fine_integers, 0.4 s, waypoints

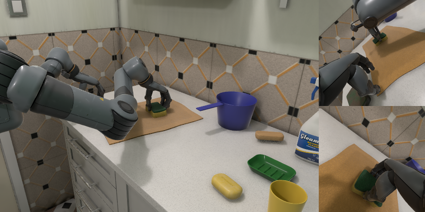R 669 -39 945, 0 -1 -100, 99 -17 0, 47, tips 17 13 124, 26 76 125, 6 76 125, -15 72 121. L 441 118 982, 4 -1 -100, -99 17 -4, 48, tips 17 -15 124, 26 -79 125, 6 -79 124, -15 -79 121. Camera 8 -839 1398, 59 70 -40, 76 -64 0
66872,-3930,94488,23987,20185,-164,4680,1738,1285,12431,2621,7636,12494,560,7593,12492,-1481,7187,12117,44052,11841,98195,-20114,23823,-419,4778,1702,-1453,12375,2643,-7857,12464,560,-7903,12446,-1549,-7940,12110

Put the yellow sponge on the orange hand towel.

66880,-3917,94466,23986,20190,-161,7990,1667,-278,12339,2745,9403,12430,560,9512,12434,-1665,9542,12114,44054,11857,98194,-20121,23819,-418,4837,1708,-1400,12378,2644,-7867,12472,560,-7938,12458,-1584,-7975,12105
